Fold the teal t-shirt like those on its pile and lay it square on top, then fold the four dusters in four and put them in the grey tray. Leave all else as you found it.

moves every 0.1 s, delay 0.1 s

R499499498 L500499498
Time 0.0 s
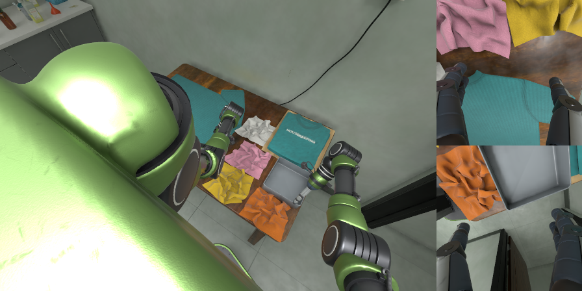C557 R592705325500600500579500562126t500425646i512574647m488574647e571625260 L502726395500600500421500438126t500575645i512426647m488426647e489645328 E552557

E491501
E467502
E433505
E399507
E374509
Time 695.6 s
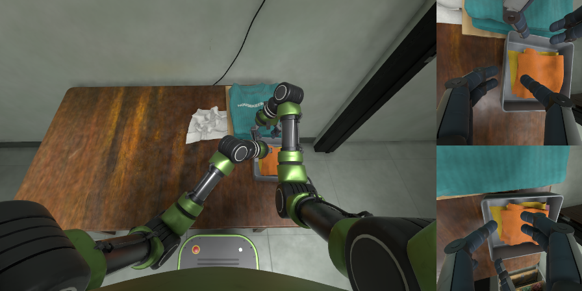C560 R555683373520598497598480503038t500472645i512527647m488527647e559645291 L541682352518589542598483495036t500527646i512474647m488474647e460653264 E500560

R494499500501500501500 L465500505495497502500
R492499500 L462500507494497502500
R491499500501499501500 L460500509493497503500
R490499500 L459500510493496503500
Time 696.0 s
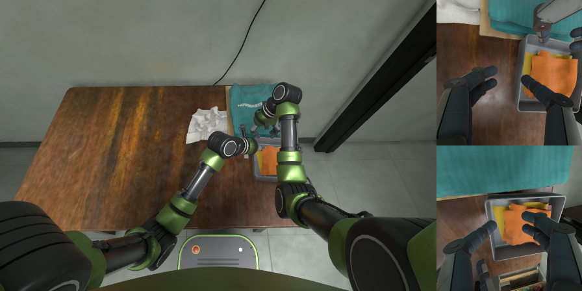C560 R553683373519598498598481503040t500471645i512528647m488528647e559645291 L530683354515591538599485498038t500528646i512473647m488473647e458654263 E500560

R490499500500499501500 L459500511493496503500
R489500501501499502500 L460500511493496503500
R488500501 L460501512493496503500
R487500500501499502500 L460502513493496503500
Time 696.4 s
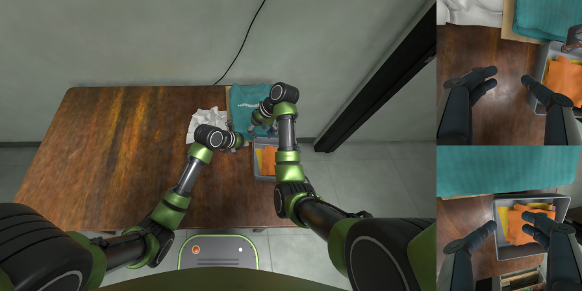C560 R550683374517598499598483504040t500471645i512528647m488528647e558645291 L516683358510595531599488504038t500528646i512473647m488473647e456653265 E500560

R486500500 L460503514493496503500
R485500500501499502500 L460504515493495503500
R484500500501499502500 L460504517493495502500
R483501500501499503500 L461506519494495502500
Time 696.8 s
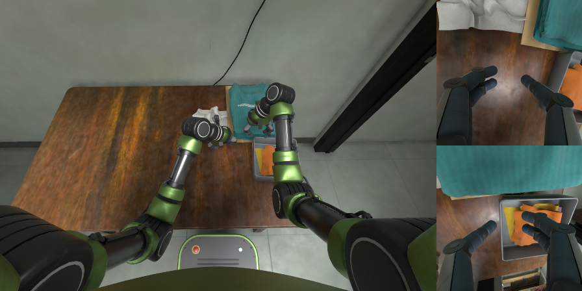C560 R545683374516599500599484505040t500471645i512528647m488528647e557645291 L504684363506597523599491510038t500528646i512473647m488473647e455653269 E500560

R482501500501498503500 L461507520494495502500
R482502500501498503500 L462508520493496502500
R481501500502498503500 L463508521493495502500
R479502501502498503500 L464509521493496502500
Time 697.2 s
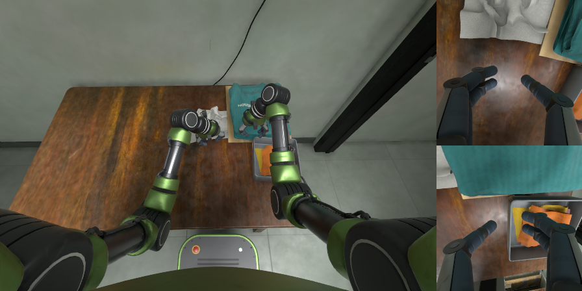C560 R540684374513599501599487506040t500471645i512528647m488528647e556645291 L492687369504599516599494515038t500528646i512473647m488473647e454651275 E500560

R478502501502498503500 L465510522494495502500
R477502500501498503500 L466511521494496502500
R477502500501498503500 L468513522494496502500
R476502500501497504500 L471515521493496502500
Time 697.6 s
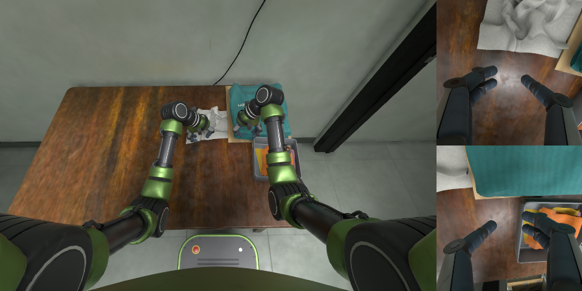C560 R534684375510599503599490508040t500471645i512528647m488528647e554646290 L482690375501599510598496520038t500528646i512473647m488473647e452650280 E500560

R477503500502497504500 L473517521493496502500
R478502501 L477517519494497502500
R480502500502498503500 L480517517496498502500
R484502500 L485515514497498501500
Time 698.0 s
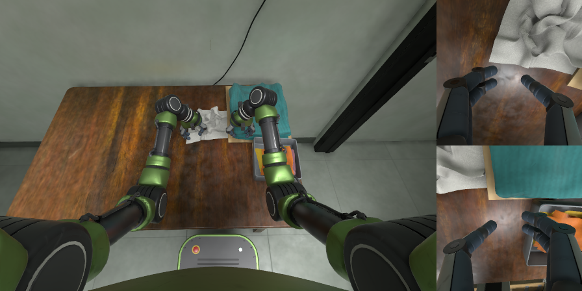C560 R526685375506600504599493511040t500471645i512528647m488528647e553645290 L474696381499600503597500524038t500528646i512473647m488473647e451646289 E500560

R487501499501499503500 L488512511497498501500
R492501499 L493507507
hold
hold
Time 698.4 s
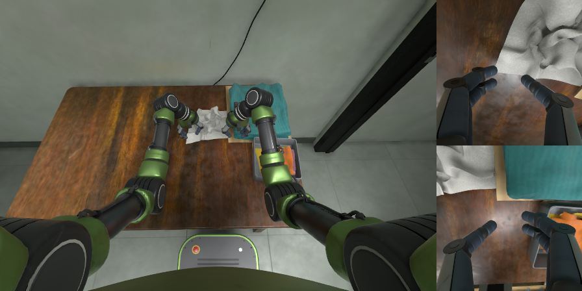C560 R522686375504600505599496512040t500471645i512528647m488528647e552645290 L470700385498600499597502525038t500528646i512473647m488473647e450644294 E500560

hold
R500499499
hold
L501501499500502500500
L502505499500504500500
L503509499500506500500
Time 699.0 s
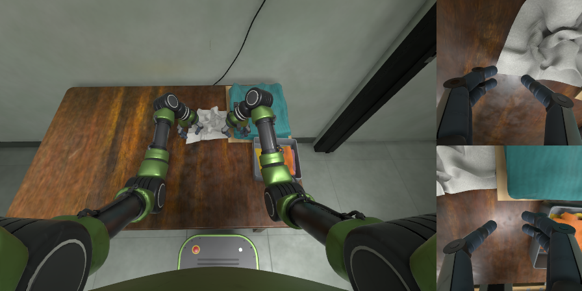C560 R522686375503600505599496512040t500471645i512528647m488528647e552645290 L470700385498600499597502524038t500528646i512473647m488473647e450643295 E500560

L504514499500508500500
L503517499500507500500
L502520499
L501519499
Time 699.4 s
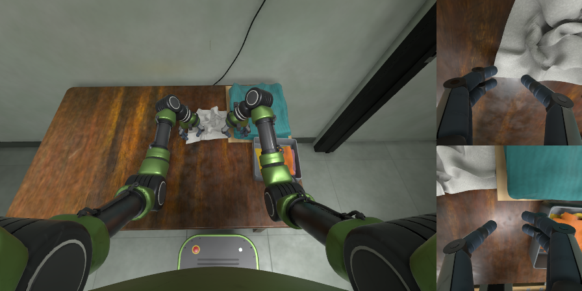C560 R522686375503600505599496512040t500471645i512528647m488528647e552645290 L471705385498600499599502517038t500528646i512473647m488473647e450642296 E500560

L501516499
L500511499
L500506499
L500503499
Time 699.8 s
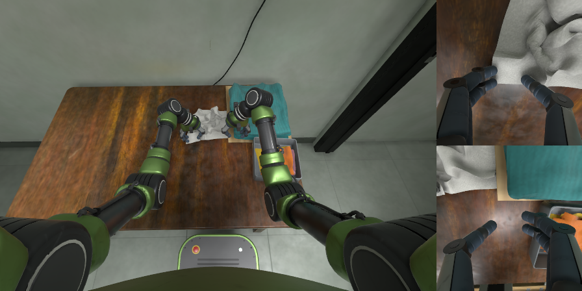C560 R522686375503600505599496512040t500471645i512528647m488528647e552645290 L471710385498600499599502516037t500528646i512473647m488473647e450642297 E500560

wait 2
Lt500501500
Lt500496500i500504500m500505500
L501501499t500495500i500505500m500506500
L502501499
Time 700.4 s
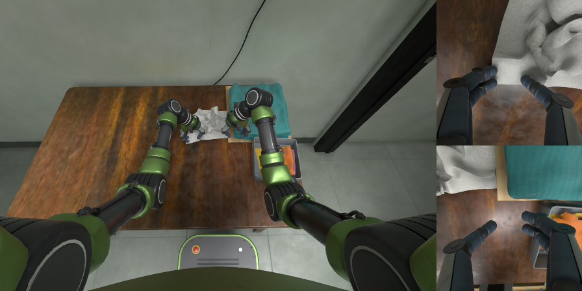C560 R522686376503600505599496512040t500471645i512528647m488528647e552645291 L471710386499600500599501516034t500526645i512474647m488475647e450642297 E500560

L503501499t500495500i500505500m500506500
L503501499t500495500i500505500m500506500
L504501499i500505500m500506500
L504501499t500496500i500505500m500506499
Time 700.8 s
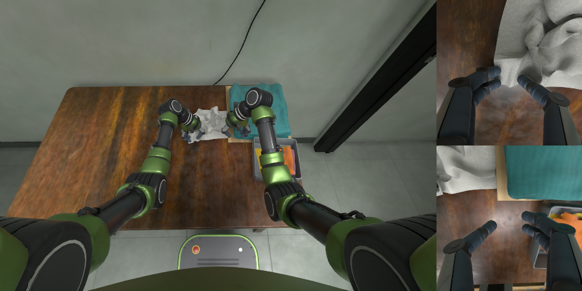C560 R522686375503600505599496512040t500471645i512528647m488528647e552645290 L472710386499600500599501516024t500521645i512479647m488481647e451642297 E500560

L504501499t500496500i500505500m500506499
L504501499t500496501i500505500m500506500
L504501499t500496501i500505500
L504501499t500496500i500505500m500504500
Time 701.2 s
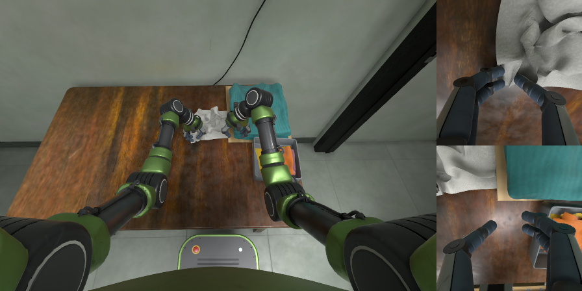C560 R522686375503600505599496512040t500471645i512528647m488528647e552645290 L474710386498600500599502516011t500515645i512486647m488488647e451641298 E500560

L503501499t500495500i500505500m500505500
L503501499t500496500i500505500m500505500
L503501499t500496500i500505500m500505500
L504501499t500496500i500505500m500506500
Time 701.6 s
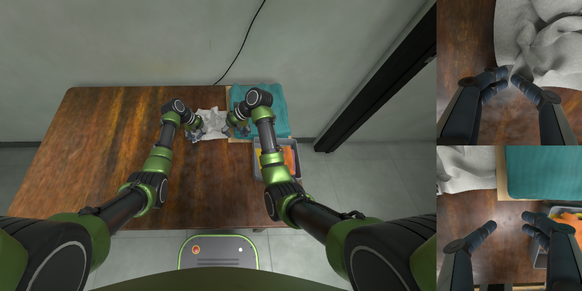C560 R522686375503600505599496512040t500471645i512528647m488528647e552645290 L475710386498600500599502516002t500510645i512490647m488492647e452641298 E500560

Lt500495500i500506499m500506499
Lt500495500i500507499m500507499
Lt500499499i500507499m500502499
Lt500498499i500502499m500503499
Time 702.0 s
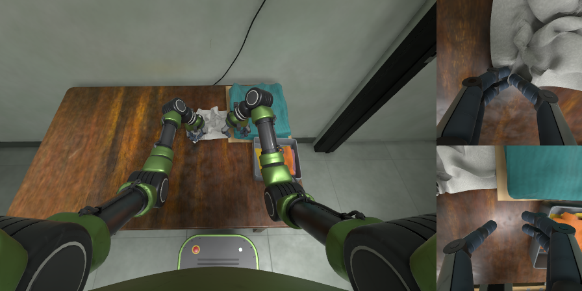C560 R522686376503600505599496512040t500471645i512528647m488528647e552645291 L476710386498600500599502516000t500508646i512494648m488495648e452641298 E500560

Lt500493497i500505497m500507497
Lt500489495i500508496m500509496
Lt500487494i500510495m500511495
hold
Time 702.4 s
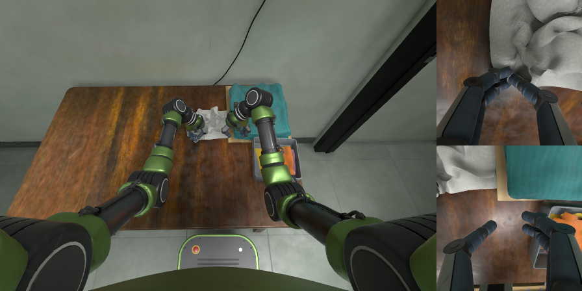C560 R522686375503600505599496512040t500471645i512528647m488528647e552645290 L476710386498600500599502516000t500507645i512495647m488496647e452641298 E500560

Li500509496
hold
R499500500 L499500498
R497500500500499500500 L497497498
R495502502 L495495497
R493502502 L492492497
R491504503500499500500 L490492496
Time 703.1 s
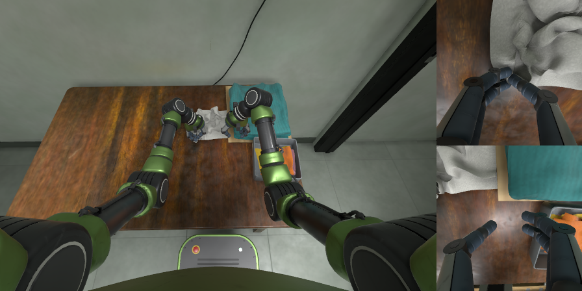C560 R521686376503600505599496512040t500471645i512528647m488528647e551645291 L475709386498600499599502516000t500507645i512495647m488496647e452641298 E500560

R489505504 L487492495501500500500
R487506505499499500500 L485494494501499500500
R486506505499499500500 L483495493
R486506505499498500500 L481496493502499499500
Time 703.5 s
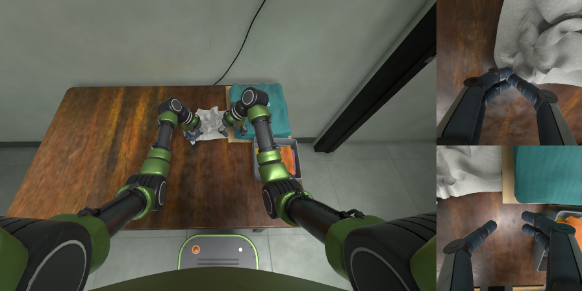C560 R518688377503600505599496513040t500471645i512528647m488528647e550644293 L471707385498600500599502517000t500507645i512495647m488496647e450643295 E500560

R486506506 L480497492502499499500
R487506506500498501500 L480497492502499499500
R487506505 L481498492502498500500
R487506505500499501500 L481499492
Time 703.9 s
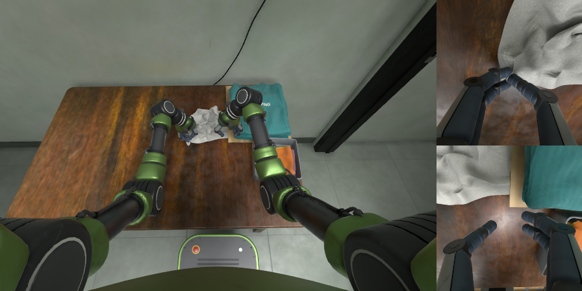C560 R514690379503600504599496515040t500471645i512528647m488528647e548642295 L466706383499600502598500518000t500507645i512495647m488496647e448645292 E500560

R486506505500499500500 L481499493
R486506505499499500500 L481499493
R486506506499498500500 L481499492500499500500
R487505506 L481499492501499500500
